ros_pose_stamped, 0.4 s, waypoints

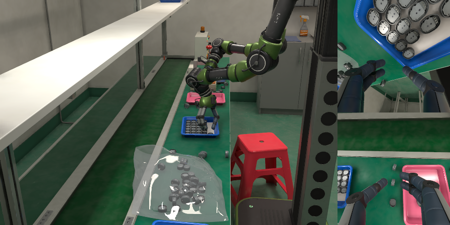R 468 -353 152, 52 8 -85, 14 -99 0, 26, tips 0 -22 145, 12 21 147, -12 21 147. L 388 62 65, -8 42 -90, -72 -65 -24, 36, tips 0 27 145, 12 -26 146, -12 -26 146. Base. Camera 305 1668 749, 16 -92 -36, -99 -16 -2
right_pose: {position: {x: 0.4684, y: -0.3530, z: 0.1515}, orientation: {x: -0.960, y: -0.067, z: -0.272, w: 0.020}}
right_gripper: {position: 0.0259}
right_thumb: {thumb_x: 0.0000, thumb_y: -0.0221, thumb_z: 0.1452}
right_index: {index_x: 0.0115, index_y: 0.0208, index_z: 0.1466}
right_middle: {middle_x: -0.0115, middle_y: 0.0208, middle_z: 0.1466}
left_pose: {position: {x: 0.3883, y: 0.0622, z: 0.0647}, orientation: {x: -0.900, y: 0.377, z: 0.120, w: 0.184}}
left_gripper: {position: 0.0363}
left_thumb: {thumb_x: 0.0000, thumb_y: 0.0274, thumb_z: 0.1454}
left_index: {index_x: 0.0115, index_y: -0.0261, index_z: 0.1464}
left_middle: {middle_x: -0.0115, middle_y: -0.0259, middle_z: 0.1465}
base: {forward: 0.0000, left: 0.0000, turn_left: 0.000}

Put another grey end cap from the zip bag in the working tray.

right_pose: {position: {x: 0.4683, y: -0.3528, z: 0.1520}, orientation: {x: -0.960, y: -0.067, z: -0.272, w: 0.020}}
right_gripper: {position: 0.0265}
right_thumb: {thumb_x: 0.0000, thumb_y: -0.0224, thumb_z: 0.1453}
right_index: {index_x: 0.0115, index_y: 0.0205, index_z: 0.1462}
right_middle: {middle_x: -0.0115, middle_y: 0.0205, middle_z: 0.1462}
left_pose: {position: {x: 0.4231, y: 0.1591, z: 0.0747}, orientation: {x: -0.662, y: 0.706, z: -0.028, w: 0.252}}
left_gripper: {position: 0.0366}
left_thumb: {thumb_x: 0.0000, thumb_y: 0.0275, thumb_z: 0.1453}
left_index: {index_x: 0.0115, index_y: -0.0264, index_z: 0.1464}
left_middle: {middle_x: -0.0115, middle_y: -0.0258, middle_z: 0.1464}
